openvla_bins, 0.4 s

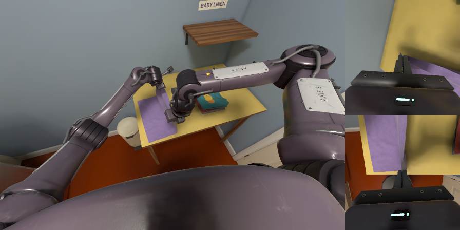R 12 22 604, -13 33 94, 93 -29 23, 2. L -80 -206 741, 2 -12 99, 45 89 10, 2. Base. Camera 672, 0 -55 -83

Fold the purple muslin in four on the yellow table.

129 127 128 128 128 128 0 129 127 128 128 128 128 2 128 128 128
